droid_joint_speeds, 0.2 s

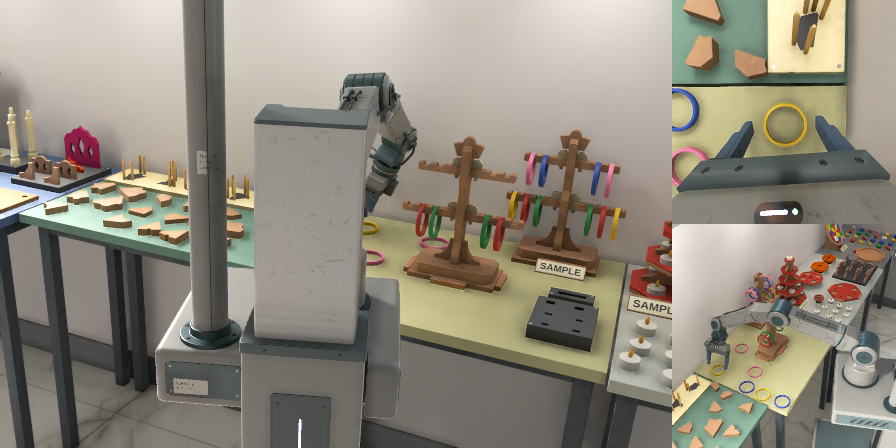R joints 7 69 -8 53 32 61 79, 754 -49 46, 9 33 -94, 97 -25 0, 89. Torso joints 513. Base. Camera -1018 -86 692, 93 6 -36, 8 -100 4

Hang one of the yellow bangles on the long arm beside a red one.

[0.00, 0.08, 0.01, -0.04, 0.01, -0.05, -0.02, 0.19, 0.000, 0.000, 0.000, 0.00]
